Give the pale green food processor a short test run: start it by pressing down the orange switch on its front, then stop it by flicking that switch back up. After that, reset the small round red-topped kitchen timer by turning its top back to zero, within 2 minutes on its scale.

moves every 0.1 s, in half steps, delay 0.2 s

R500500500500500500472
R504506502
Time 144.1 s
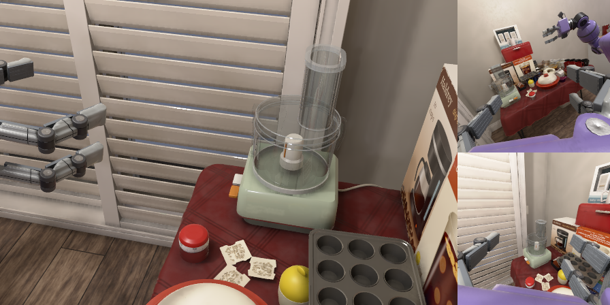C536 R456564361565507576573521435128e411619254 L372595452583507445445509417128e285666476

R511514507498500501500
R521532516496502501500
R533550525496502501500
R544566532496502501500
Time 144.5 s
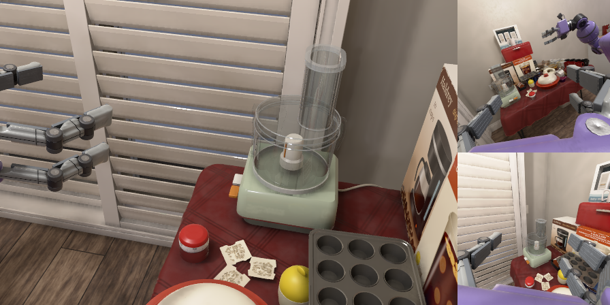C536 R457567362565508576573521435115e411619254 L372594452583507445445509417128e285666476

R553576534494504502500
R555582540493504503500
R555584543491504502500
R554584544491504502500
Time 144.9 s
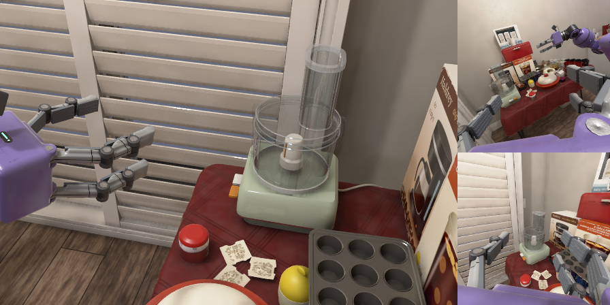C536 R468582369567512574571519433100e411620254 L372594452583507445445509417128e285666477

R552584545493504503500
R549582551491504505500e538478528
R544580554488504504500
R533564548487506503500
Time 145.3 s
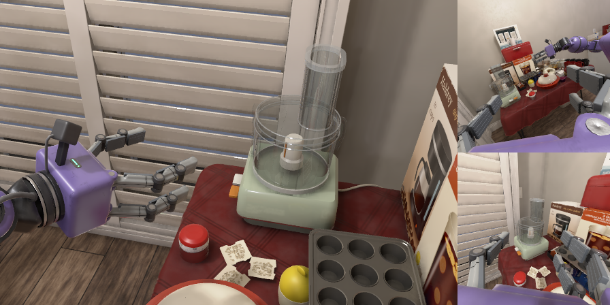C536 R479600379568518571569517430100e415616257 L372594452583507445445509417128e285666477

R521544532485506504500
R512530524485506504500
R512526521487506506500
R514526520487506506500e526468533
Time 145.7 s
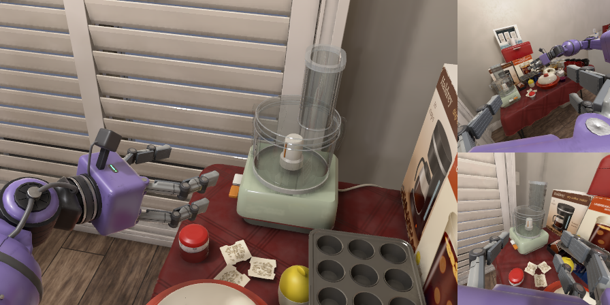C536 R486613388570527566566511426100e424606264 L372594452583507445445509417128e285666477

R518528522485508504500e534524539 Le502500499
R515536529484508505500e546570553
R513540536479508506500e548576566
R514544543478508508500e548568575
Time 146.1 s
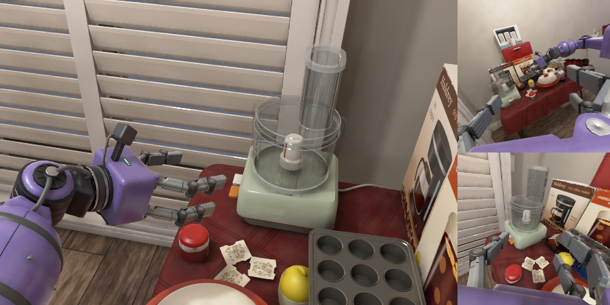C536 R489619393573535559561505421100e431601272 L372594452583507445445509417128e285666476

R517552553473510509500
R519564562469512510500
R518564567468514511500
R517566566468516511500
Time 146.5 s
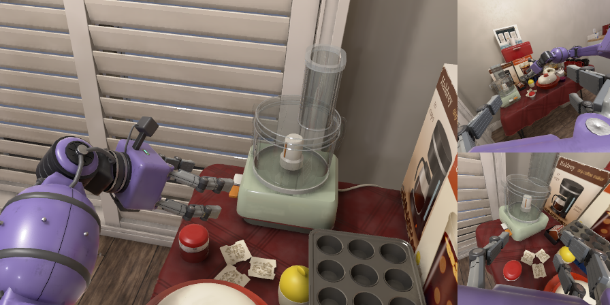C536 R493630403574550545555494417100e442616290 L372594452583507445445509417128e285666477

R517564566466514509500
R517562563469514510500
R515556557473514509500
R514546546477510506500
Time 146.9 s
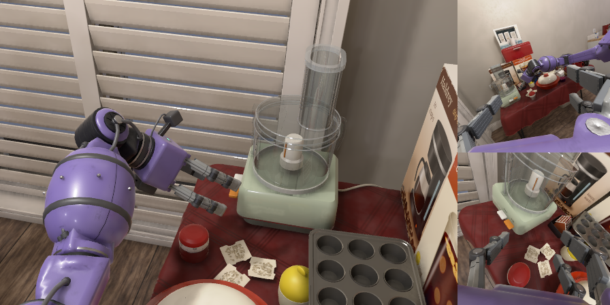C536 R497645418573565523548476415100e449625319 L372594452583507445445509417128e285666477

R508530529484506505500
R504518515493504503500
R504508505
R503504500
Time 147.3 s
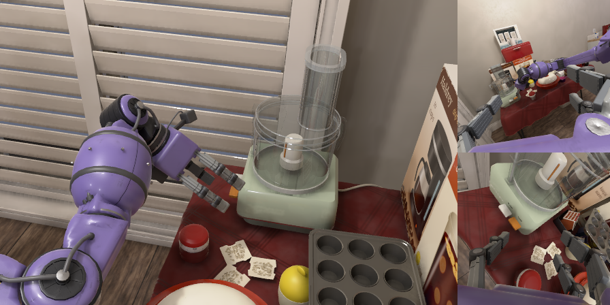C536 R499653427570571507543465417100e450626339 L372595453583507445445509417128e285666477

R503502500500500500500
hold
hold
R508500501
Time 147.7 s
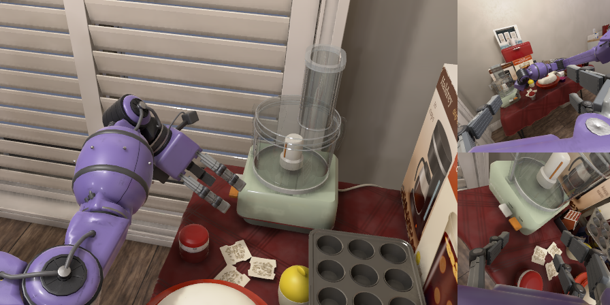C536 R500654427570571506543465417100e449626341 L372594452583507445445509417128e285666477

R520502502
R535504505
R548506508
R543510506
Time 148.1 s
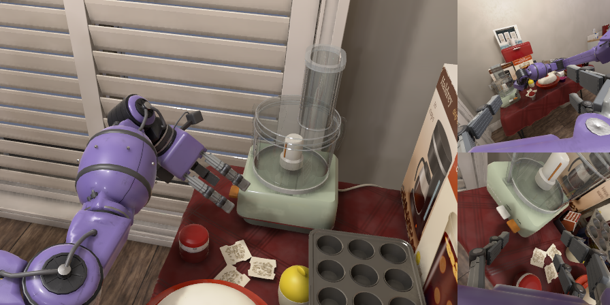C536 R503655428570571506543465417100e449626341 L372594452583507445445509417128e285666477

R531512506
R518514503
R508516501
R502520499
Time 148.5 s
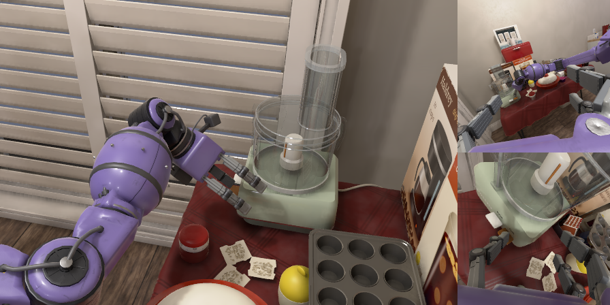C536 R511657429570571506543465417100e449626344 L372594452583507445445509417128e285666477

R500520500
R498518501
R500518500
R500518497
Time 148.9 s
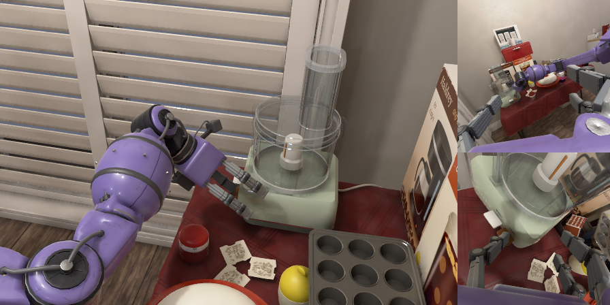C536 R512660429570571507543465417100e449627344 L372594452583507445445509417128e285666477

hold
hold
hold
hold
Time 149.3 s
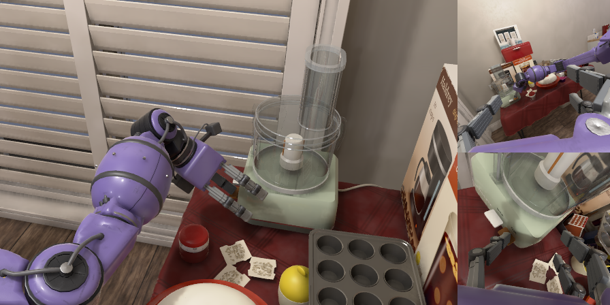C536 R512662429570571507543466416100e449628344 L372594452583507445445509417128e285666477

hold
hold
R499498498
R493490498
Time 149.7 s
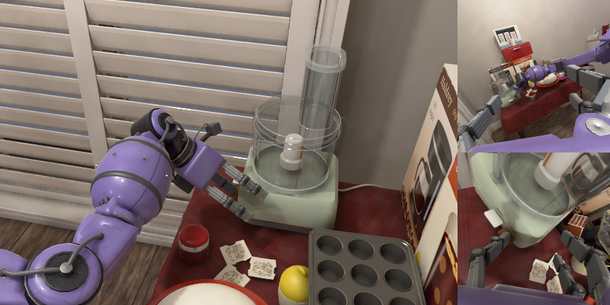C536 R512662429570571507543466416100e449628344 L372594452583507445445509417128e285666477

R479488494
R467492491
R467510491
R477530493
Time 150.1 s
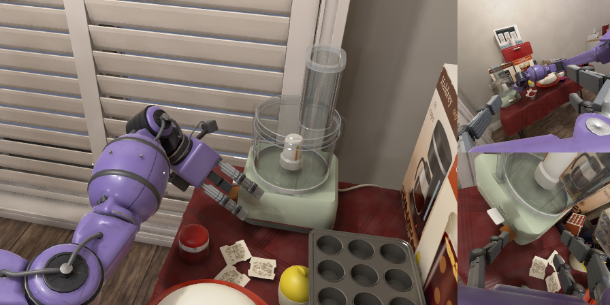C536 R508660428570571506543465417100e449628343 L372595452583507445445509417128e285666477

R490544498
R503546500
R517534502
R525522503
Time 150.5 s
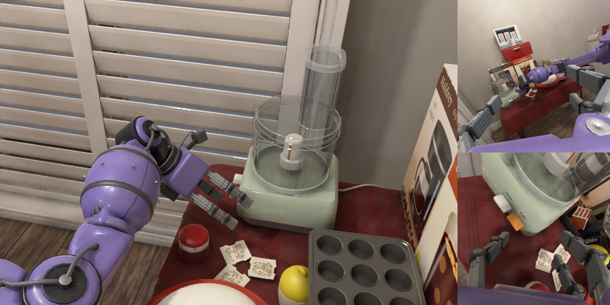C536 R504667427570571506543465417100e448631341 L372594452583507445445509417128e285666477

R525508503
R521498504
R513488500
R503484500
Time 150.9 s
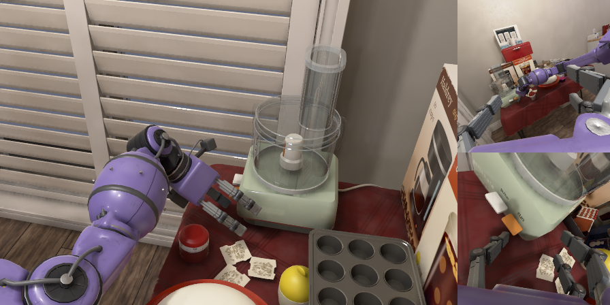C536 R509671428570571506543465417100e447633342 L372594452583507445445509417128e285666477

R500482500
R501482502
R503482500
hold
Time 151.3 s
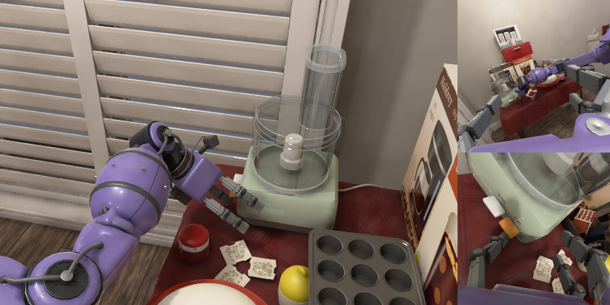C536 R510669428570571506543464417100e448631342 L372595453583507445445509417128e285666477

hold
hold
hold
hold
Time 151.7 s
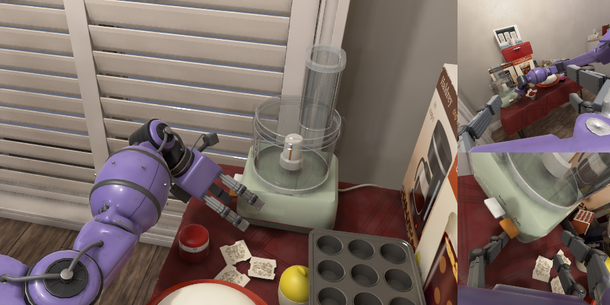C536 R510668428570571506544464418100e448631342 L372595453583507445445509417128e285666477

hold
hold
hold
hold
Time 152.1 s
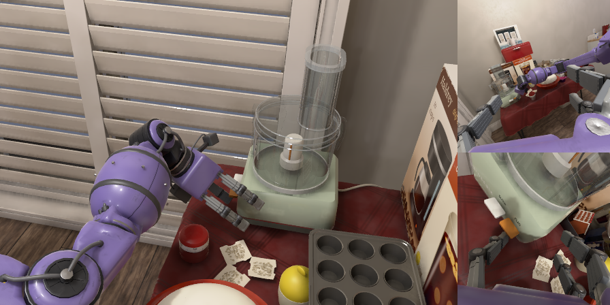C536 R510668428570571506544464418100e448631342 L372595453583507445445509417128e285666477

hold
hold
hold
hold
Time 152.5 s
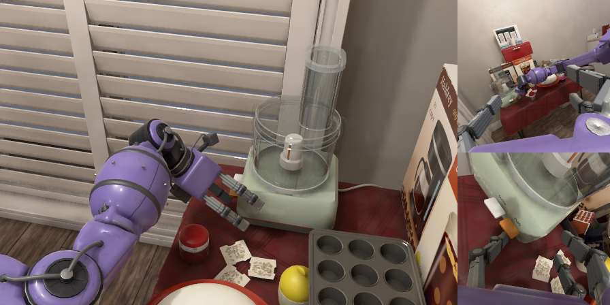C536 R510668428570571506544464418100e448631342 L372595453583507445445509417128e285666477

hold
hold
hold
hold
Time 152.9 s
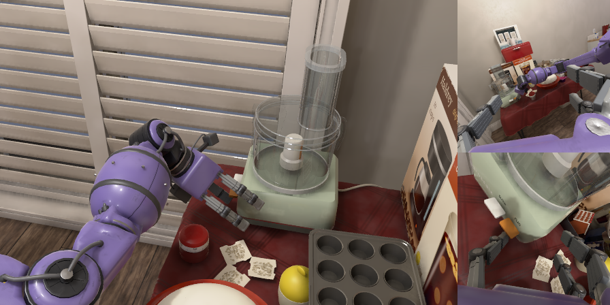C536 R510668428570571506544464418100e448631342 L372595453583507445445509417128e285666477

hold
hold
hold
hold
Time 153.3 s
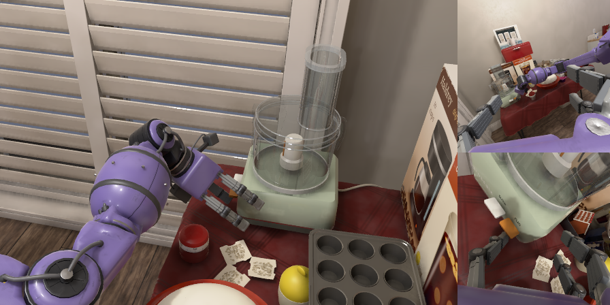C536 R510668428570571506544464418100e448631342 L372595453583507445445509417128e285666477

hold
hold
hold
hold
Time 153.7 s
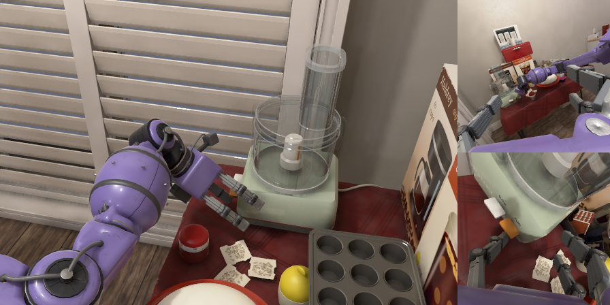C536 R510668428570571506544464418100e448631342 L372595453583507445445509417128e285666477

hold
hold
hold
hold
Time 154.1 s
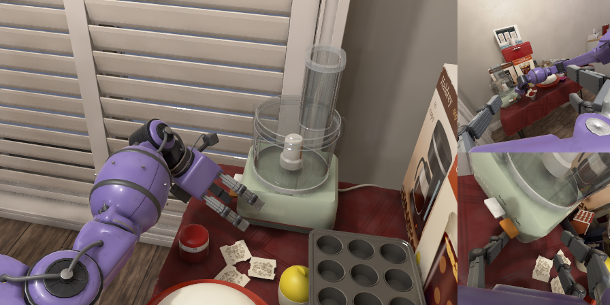C536 R510668428570571506544464418100e448631342 L372595453583507445445509417128e285666477

hold
hold
hold
hold
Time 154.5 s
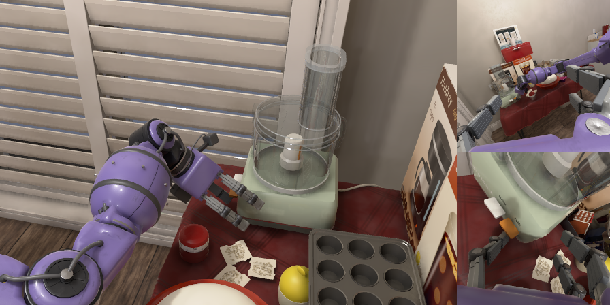C536 R510668428570571506544464418100e448631342 L372595453583507445445509417128e285666477

hold
hold
R493492498
R482492497504502499482
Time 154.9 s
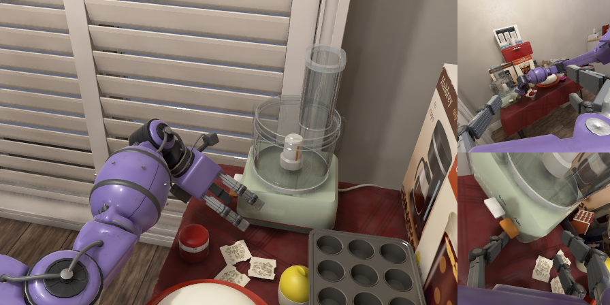C536 R510668428570571506544464418100e448631342 L372595453583507445445509417128e285666477

R469492497504504499500
R465494495504510502500
R475490497507520505500
R484484500511528507500
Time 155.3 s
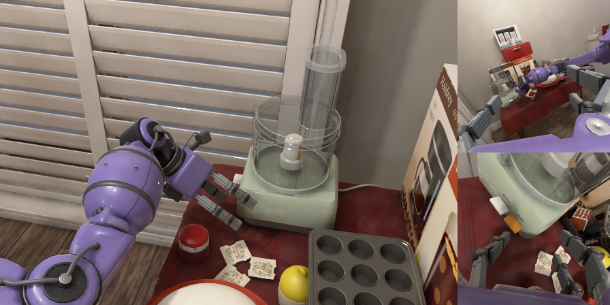C536 R505666427571570506541465416090e448631341 L372594452583507445445509417128e285666477

R490480500512532506500
R493478501512532506500
R493476501513532507500
R494476499513532507500
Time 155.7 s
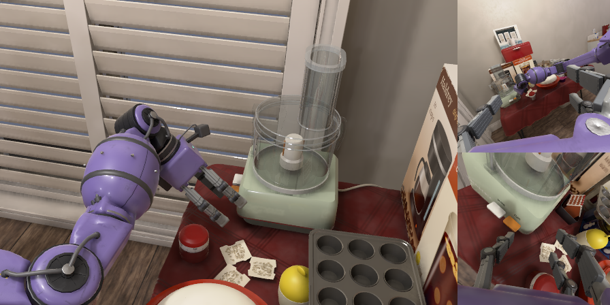C536 R502662427568573497524474406082e447631346 L372595452583507445445509417128e285666477

R493476498512534506500
R493478498512534506500
R492478499512532506500
R492480496512532506500
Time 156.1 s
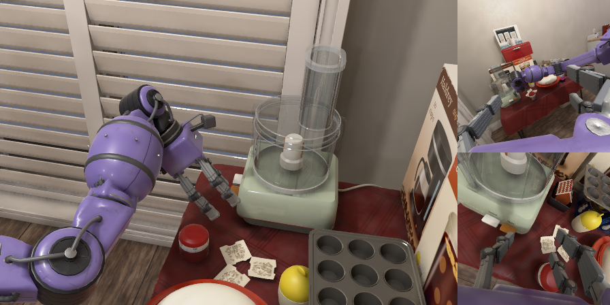C536 R500657427562577488500485401082e446630353 L372595452583507445445509417128e285666477

R493480495512532506500
R492482493512534506500
R491486492512534506500
R492488491512532506500
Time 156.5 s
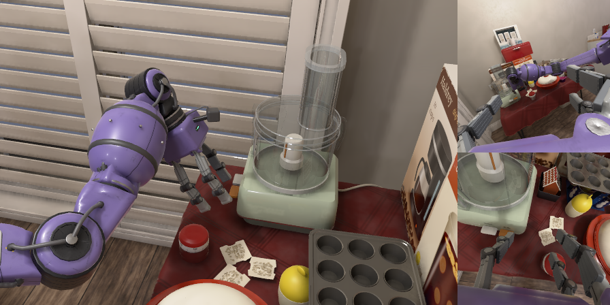C536 R499653426555582482476494403082e445628359 L372595452583507445445509417128e285666477

R491488489513532507500e506474501
R490490488513532507500e514456489
R492490483512532506500e514456486
R491494482512532506500e513464484
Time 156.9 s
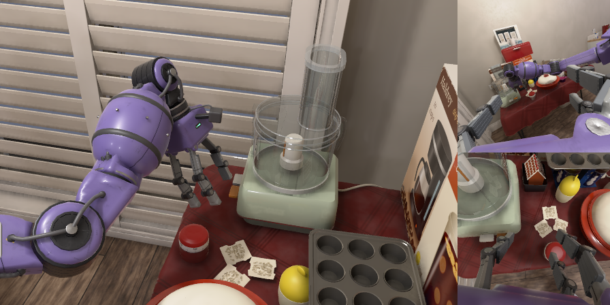C536 R497650424545586477452502412082e445625362 L372594452583507445445509417128e285666477

R491496482513534507500e512470483
R491498482513532507500e510476484
R491498479513532507500e509480480
R488500479513532507500e508486478
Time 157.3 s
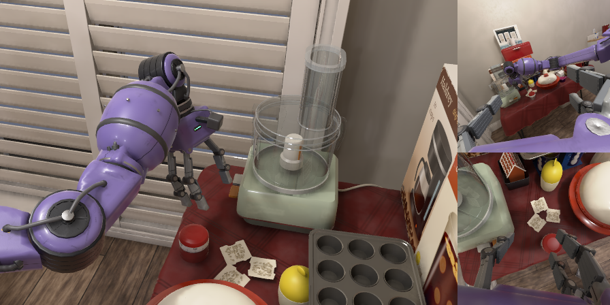C536 R495649420536590476431508428082e448617358 L372595452583507445445509417128e285666476

R488502476513532507500e508490475
R488502476513532507500e509492472
R490502478513534507500e507496474
R490502478511534507500e505498478
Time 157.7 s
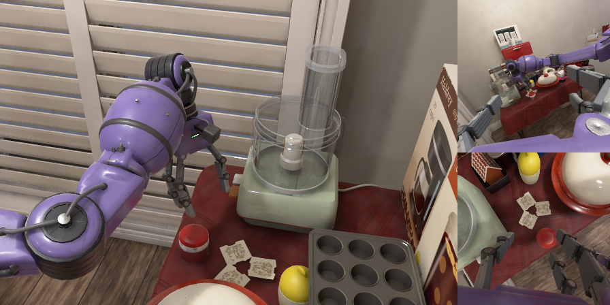C536 R492649415526594478415511448082e450614353 L372594452583507445445509417128e285666476

R490502478511532507500e506496472
R491504479513532507500e506492467
R492506483513532507500e505490465
R494510487513532507500e505490468
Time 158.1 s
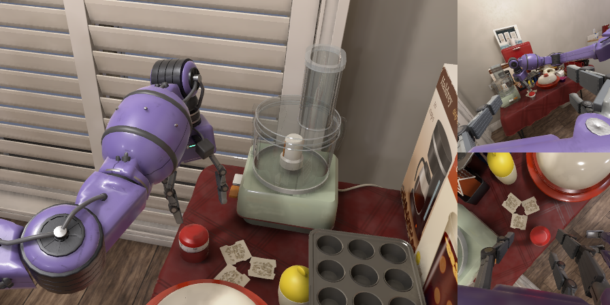C536 R490650410516597482405510472082e451613347 L372595452583507445445509417128e285666477

R495514491513532507500e503492469
R497518493513532507500e503494472
R496522495513532507500e503494472
R499524498512532506500e501496473
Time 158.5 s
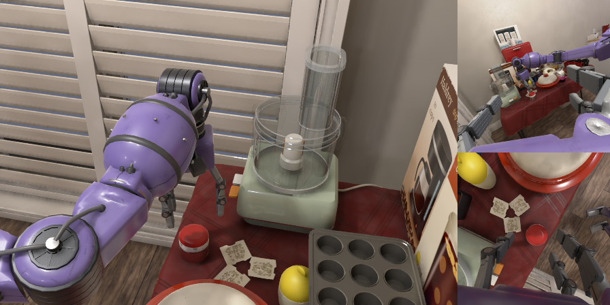C536 R488652408507599489400507497082e452611340 L372594452583507445445509417128e285666476

R501520502512530506500e502502483
R498518501509524505500
R498512501507516502500
R500506500504508502500
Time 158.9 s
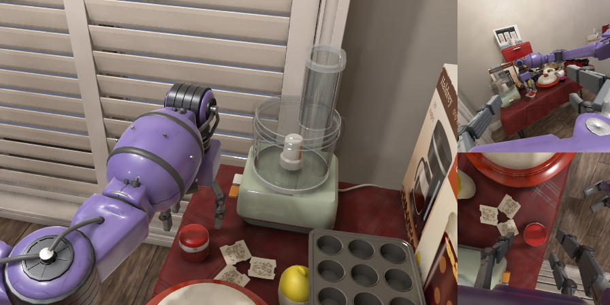C536 R488657407501600497402502521082e452610334 L372595452583507445445509417128e285666476

R500504500501504502500
hold
hold
hold
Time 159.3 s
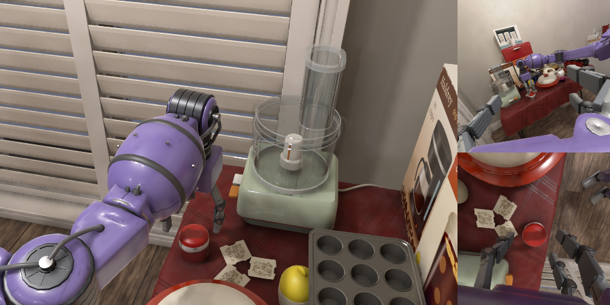C536 R488658408500600500404500528082e452612333 L372594452583507445445509417128e285666476

hold
hold
hold
hold
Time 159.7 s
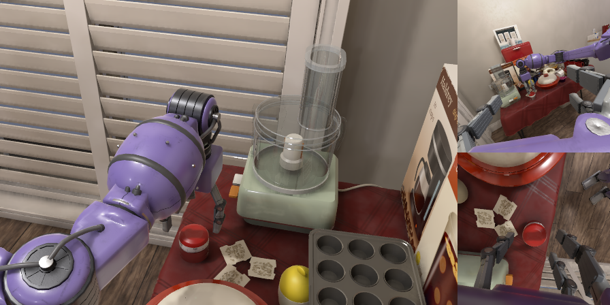C536 R488658408500600500404500527082e452612333 L372594452583507445445509417128e285666476

hold
hold
hold
hold
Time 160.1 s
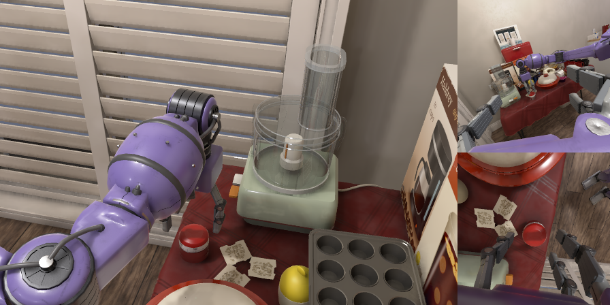C536 R488658408500600500404500527082e452612333 L372594452583507445445509417128e285666476

hold
hold
R500508500
R500520500
